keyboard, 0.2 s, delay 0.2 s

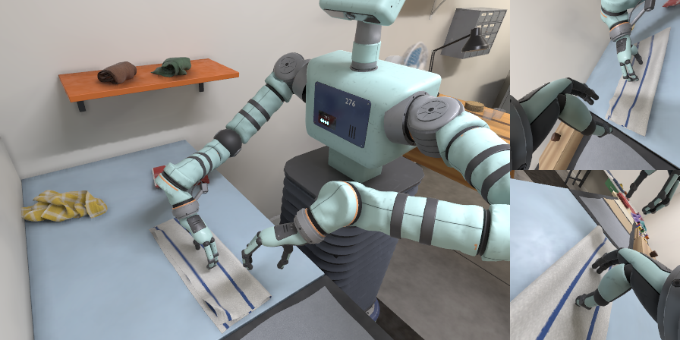R -106 596 537, 1 100 0, 62 -1 -78, 58, tips 12 4 105, 18 75 106, 3 74 105. L 38 481 417, -17 98 -1, 98 17 8, 50, tips 12 -8 104, 18 -71 106, 3 -71 105. Base. Camera 1414, 2 53 85, 100 -3 0

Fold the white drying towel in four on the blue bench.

R> f1 x5 thumb 0 4 0 middle 0 -1 0
